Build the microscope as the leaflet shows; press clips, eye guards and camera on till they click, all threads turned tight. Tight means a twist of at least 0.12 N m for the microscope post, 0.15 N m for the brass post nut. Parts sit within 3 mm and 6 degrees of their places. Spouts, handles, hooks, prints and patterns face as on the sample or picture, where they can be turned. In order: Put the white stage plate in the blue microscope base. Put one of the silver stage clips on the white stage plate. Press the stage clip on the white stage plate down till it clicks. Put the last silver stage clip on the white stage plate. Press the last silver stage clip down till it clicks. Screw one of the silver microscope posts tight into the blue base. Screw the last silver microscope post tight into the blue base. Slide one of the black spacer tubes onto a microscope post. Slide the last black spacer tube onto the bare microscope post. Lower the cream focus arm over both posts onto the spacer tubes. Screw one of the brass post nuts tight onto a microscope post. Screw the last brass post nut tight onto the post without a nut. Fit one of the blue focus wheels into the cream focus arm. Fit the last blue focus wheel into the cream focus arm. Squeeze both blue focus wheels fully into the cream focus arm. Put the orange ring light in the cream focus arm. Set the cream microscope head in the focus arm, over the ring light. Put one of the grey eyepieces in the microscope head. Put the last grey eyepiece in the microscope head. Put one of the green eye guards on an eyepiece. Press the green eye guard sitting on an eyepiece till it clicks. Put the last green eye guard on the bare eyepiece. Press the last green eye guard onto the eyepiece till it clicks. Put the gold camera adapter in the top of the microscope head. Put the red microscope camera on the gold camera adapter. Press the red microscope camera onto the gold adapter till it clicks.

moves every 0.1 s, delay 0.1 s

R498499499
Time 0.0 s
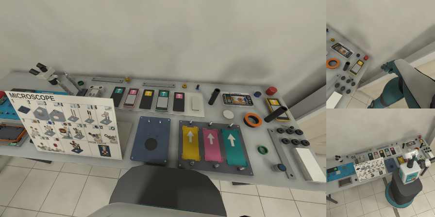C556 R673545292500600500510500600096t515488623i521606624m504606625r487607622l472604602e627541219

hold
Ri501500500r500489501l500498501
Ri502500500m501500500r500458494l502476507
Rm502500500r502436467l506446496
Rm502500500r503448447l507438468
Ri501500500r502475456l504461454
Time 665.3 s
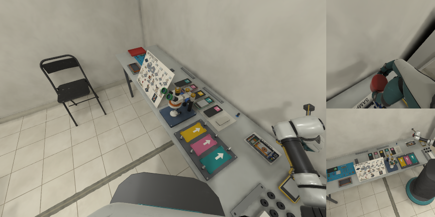C550 R666640319515594531591499459040t515518624i523573625m507574625r490542556l478542551e603608242

R466473542500488500500
R467473542500487500500
R466474542500487500500
R467474542500488499500
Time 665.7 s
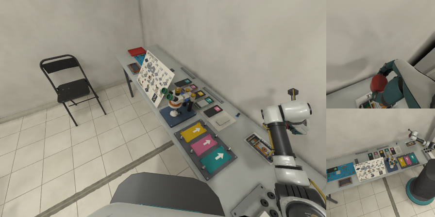C550 R655631333510594532596499472040t515518624i523573625m507574625r490542556l478542551e597611253

R467474542500488499500
R467473543500488500500
R467473542501488500500
R466472542501488500500
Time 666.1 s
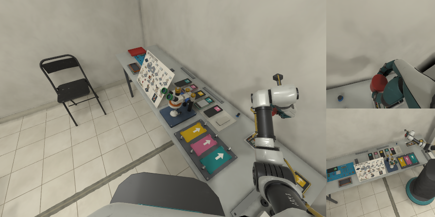C550 R642622350505594533599499488040t515518624i523573625m507574625r490542556l478542551e587611268

R466473541500487499500
R466473542500487500500
R467473542500487500500
R467473542501488500500
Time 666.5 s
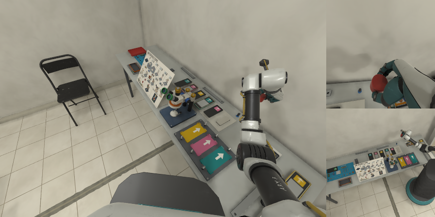C550 R630612366500594533600498505040t515518624i523573625m507574625r490542556l478542551e577605283

R467473542501488499500
R469475539500489499500
R472476535500490500500
R478481527500492500500
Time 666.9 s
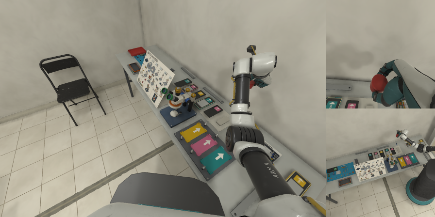C550 R617603382495594533598498521040t515518624i523573625m507574625r490542556l478542551e568596295

R483486519501494500500
R491492509
R496495502
hold
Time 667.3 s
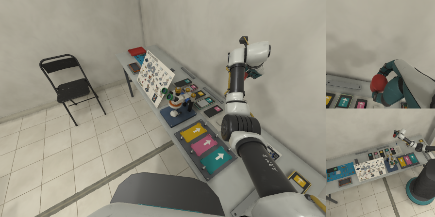C550 R611598391492594532596498529040t515518624i523573625m507574625r490542556l478542551e564588300

hold
hold
hold
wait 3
B498502502
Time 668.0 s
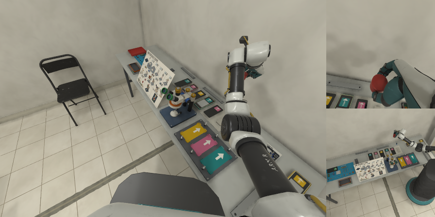C550 R611598391492594532596498529040t515518624i523573625m507574625r490542556l478542551e564589300

B493508509
B486518519
B478527529
B472534536
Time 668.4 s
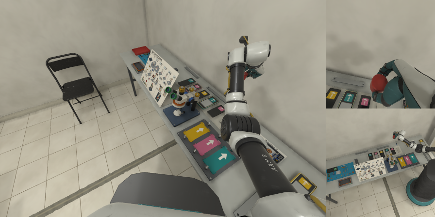C551 R609598390492594532596499529040t515518624i523573625m507574625r490542556l478542551e561589299

B467539542
B464542545
B463542547
B465541545
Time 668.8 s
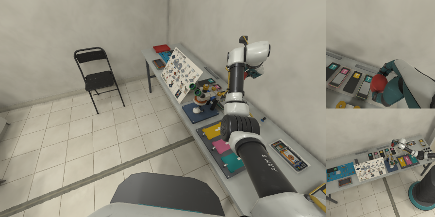C550 R611598390492594532596498529040t515518624i523573625m507574625r490542556l478542551e564589300

B469537541
B473532535
B479525527
B487516518
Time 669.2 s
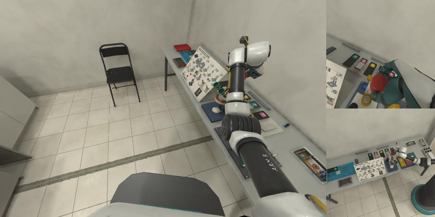C550 R612598391492594532596498529040t515518624i523573625m507574625r490542556l478542551e568588301

B495507508
hold
hold
hold
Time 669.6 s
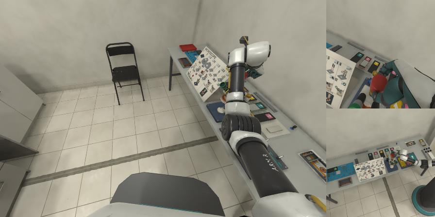C550 R611598391492594532596498529040t515518624i523573625m507574625r490542556l478542551e564588300

hold
hold
hold
hold
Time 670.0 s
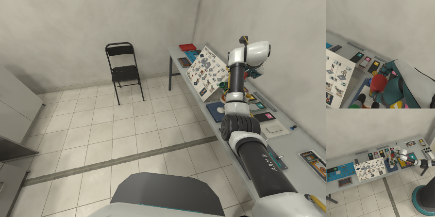C550 R611598391492594532596498529040t515518624i523573625m507574625r490542556l478542551e564589300

hold
hold
hold
R499506499499500500500t501511498i500494499m499494499r500501500
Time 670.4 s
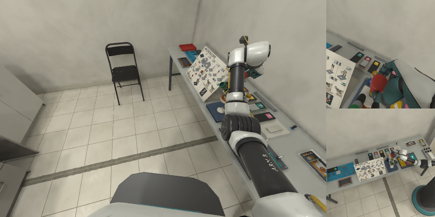C550 R611598391492594532596498529040t515518624i523573625m507574625r490542556l478542551e564589300

R500514500498499500500t501517497i499491499m499492498
R500518500t501518497m500491498
R501514500499499500500t501518496i499490498
R500508500
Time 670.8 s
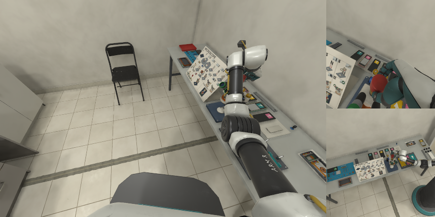C550 R611604391492595530595499530039t515519624i524573626m506573625r490543556l478542551e564590299

hold
hold
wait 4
R499498499499500500500
R499499499
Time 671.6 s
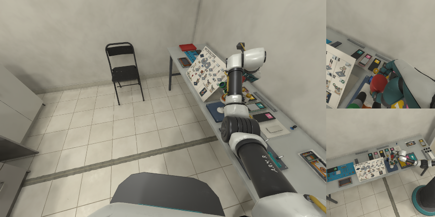C550 R611605391491595530595499530039t515519624i524572625m507573625r490543556l478542551e564590299

R499501499499500499500
R499502498
R499503498
R499501498
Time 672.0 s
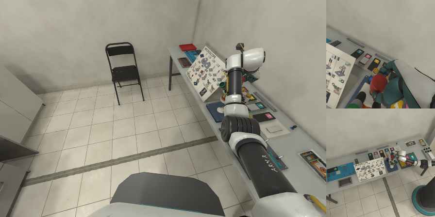C550 R612606391492595529595499530039t515519624i524572625m507573625r490543556l478542551e564590299

R499501499
R499500499
R499501499
R499501498
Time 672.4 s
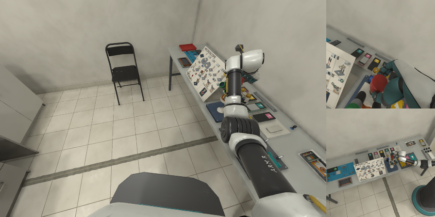C550 R612607391492595529595499530039t515519624i524572625m507573625r490543556l478542551e564591299

R499501498
R499500499
hold
hold
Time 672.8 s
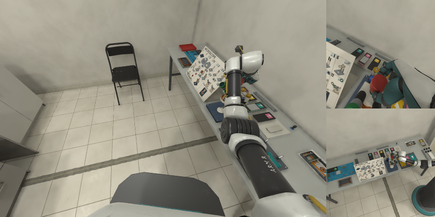C550 R612608391492595529595499530039t515519624i524572625m507573625r490543556l478542551e564591299

Rt501514498i499493499m500494498
R499497499t500505500i500498500m500498500
R499491499t500499500i500501500m500501500
R498485499t500497500i500503500m500503500
R498477499t500497500i500504500m500504500
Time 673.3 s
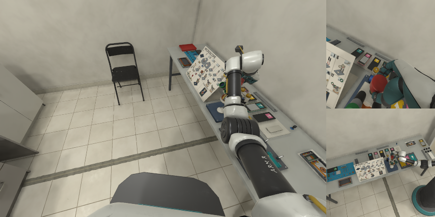C550 R612607391492595529595499530042t515517625i524574626m507574626r490543556l478542551e564590299

R498475498
R498481498t500499500i500502500m500502500r500499502l500499501
Rt500501500l500499504
Rr500498506l501497504
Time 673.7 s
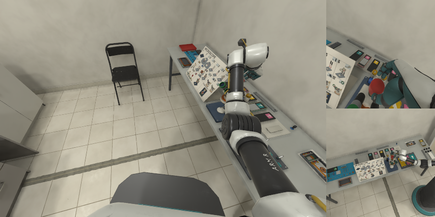C550 R612600391492595529595499530047t515515625i524577626m507577626r490542557l478541551e564587301

Rr500499504l501499505
hold
R498498499499500499500t500512500i500488500m500488500r500500505l501500504
R497498500497500498500
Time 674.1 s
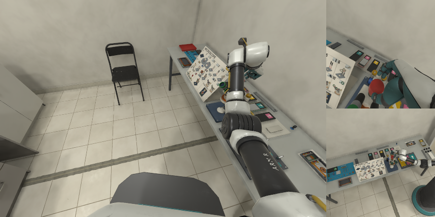C550 R612600391492595529595499530046t515516625i524577626m507577625r490541562l478540557e564587301

R496497500495500498500t500512500i500487500m500487500
R495498500494500498500t500505500l500500501
R495497500494500498500t500504500i499496500m500496500
R495498501494500498500t500501499
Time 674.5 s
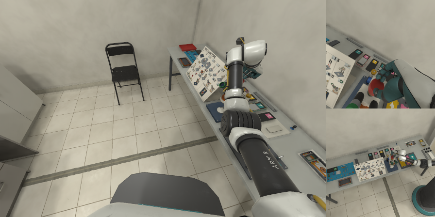C550 R611600391495597523595498530019t515528625i524563626m507563626r490541566l479539560e562584303

R496497501494500498500t501511497i499494498m499494498r500500499l500500499
R495498500494500498500t500501500i500499500m500499500r500499500l501500500
R495498500494500498500t501509498i500495499m500495498r500500499l500500499
R495498500495500498500t499497502i500503501m500502501r500500501l500500501
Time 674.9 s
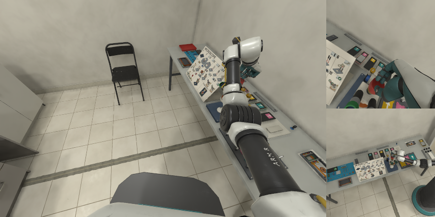C550 R610600391497599515595498530010t516534624i523559625m506559625r490540566l479539559e561579305

R496499500496500498500t499498501i500502500
R497501499t499496501m500503501
R499503499
R499503499500500500500
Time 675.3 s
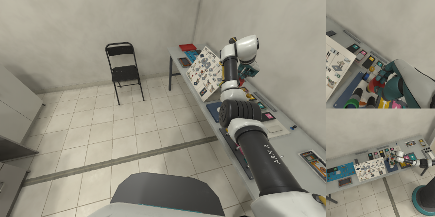C550 R609601392499600510595498530013t515533624i523561625m506561625r490540566l478539560e560577306

R499504498
R498505498
R498507498
R498509499m500502501
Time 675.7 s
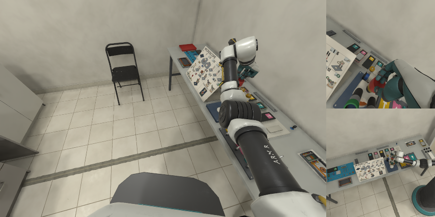C550 R609602392499599510595497530013t515532624i523561625m506560624r490540566l478539560e560577306

R498511498m500503502
R498513498
R497515498m500504503
R497517498
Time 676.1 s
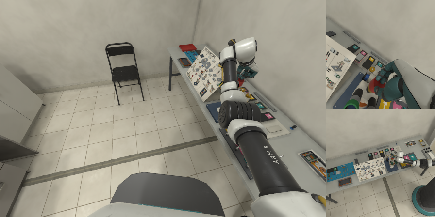C550 R609602393500599511595496530012t515532624i523561625m506559623r490540566l478539560e560578307

R497518498i501501501m500505504
hold
Ri501502501m500506505
Rm500507505
hold
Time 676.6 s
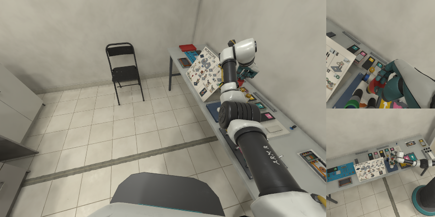C550 R610602393501599512595495530012t515532624i523560625m506559623r490540566l478539560e561578307

Ri501503501m500508505
R497520499m500509506
R497522499
R498524499i501504501m500510506
R498525499m500510506
Rm500511506
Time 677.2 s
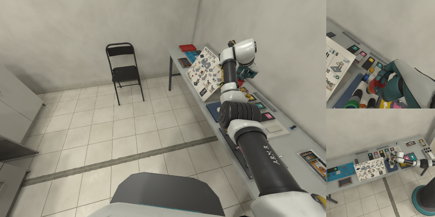C550 R610602393502599512595495530012t515532624i524560625m506559623r490540566l478539560e561578307

Rm500511507
Rm500512507
Ri501504501
Rm500513508
R497521498i501505502m500514508
R497514498
R497507499
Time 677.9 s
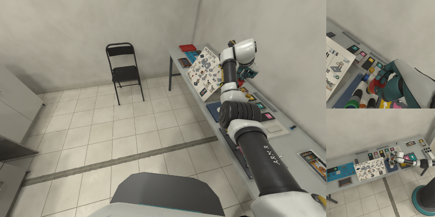C550 R610602393501599511595495530015t515532624i525564627m506560625r490540566l478539560e561578307

R498501499i499500500m500514507
R498497499i499497499
R498494499
R498494499i500497499m501508502
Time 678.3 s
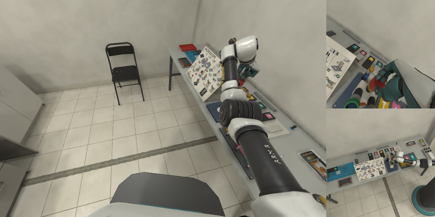C550 R609600392500600510595497530018t515532624i524563626m506567630r490540566l478539560e560576307

R498495498m501503499
Rm500494496
Rm500490495
Rm500491496
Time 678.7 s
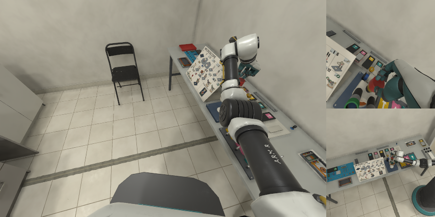C550 R609599392499600510595498530017t515532624i524561626m506567628r490540566l478539560e560576306

R499497498m500494498
R500488496500499501500
R502480491501497502500
R508485481503493504500
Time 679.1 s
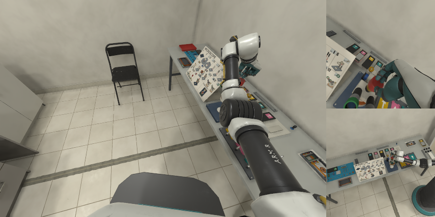C550 R609597391498600510595499531014t515532624i524561626m506562626r490540566l478539560e560576306

R513500471504488506500
R519511464505484508500
R520512461506482509500
R521512460506482509500
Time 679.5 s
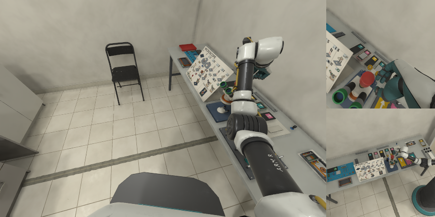C550 R615599379486598515587505549014t515532624i524561626m506561626r490540566l478539560e572591296

R520512460506481509500
R520512460505481509500
R520512460505481509500
R519511462505482509500
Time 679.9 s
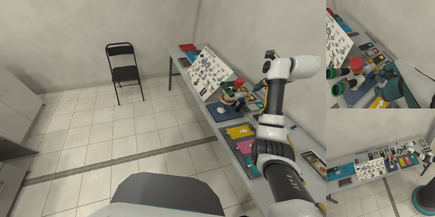C550 R623604364471594516572510569014t515532624i524561626m506561626r490540566l478539560e593600276

R518511464506484509500
R514508471505487508500
R510505478504490506500
R506502488
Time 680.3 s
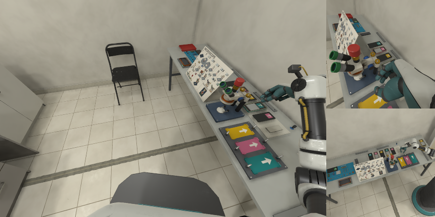C550 R628608353459590515556512582014t515532624i524561626m506561626r490540566l478539560e610595256

R502500495501498502500
R500499499
hold
hold
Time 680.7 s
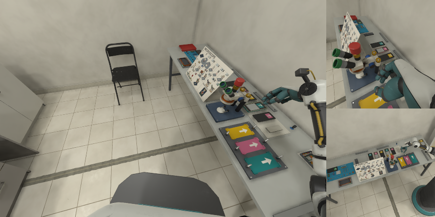C550 R629608352457589515554512583014t515532624i524561626m506561626r490540566l478539560e612594252

hold
R499498499
R499498499
R499499499
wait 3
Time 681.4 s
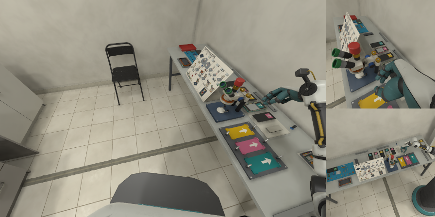C550 R629609351457589515554512583014t515532624i524561626m506561626r490540566l478539560e612594252

R499498500 B501499501
B507492505
B518482511
B529471517
B537463522
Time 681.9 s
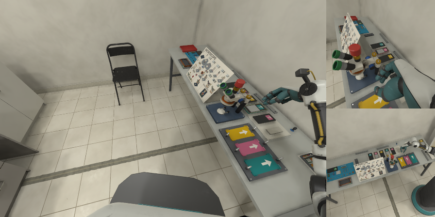C550 R630607352458589516555511583014t515532624i524561626m506561626r490540566l478539560e616594258

B541458525
B542458525
B537463523
B529471518
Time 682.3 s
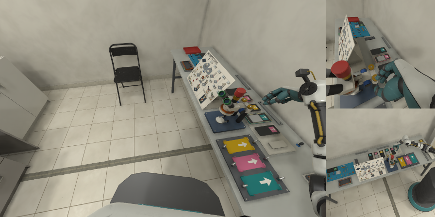C550 R629609352457589515554512583014t515532624i524561626m506561626r490540566l478539560e612594255

B518482512
B508492505
hold
hold
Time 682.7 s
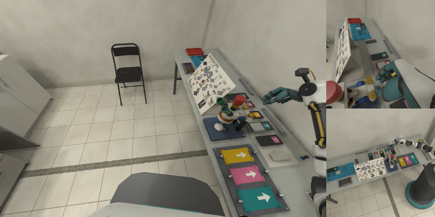C550 R627609351457589515554512583014t515532624i524561626m506561626r490540566l478539560e611594250

hold
R502501502500500500500
hold
hold
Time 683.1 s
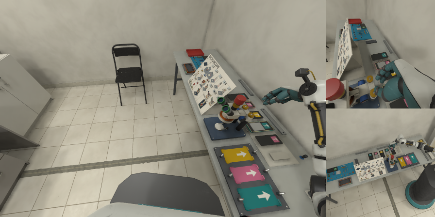C550 R629608352458589515554512583014t515532624i524561626m506561626r490540566l478539560e612594253

R499498499
hold
hold
hold
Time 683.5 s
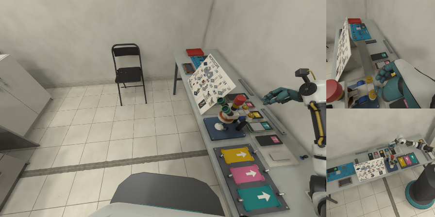C550 R629609352458589515554512583014t515532624i524561626m506561626r490540566l478539560e612594253

R494502500501496502500t500493500i500507500m500507500
R489505502503491504500t500481500i500519500m500519500
R483509502504487506500t500470500i500530500m500529500
R480510503505484508500t500465499i500535499m500535499
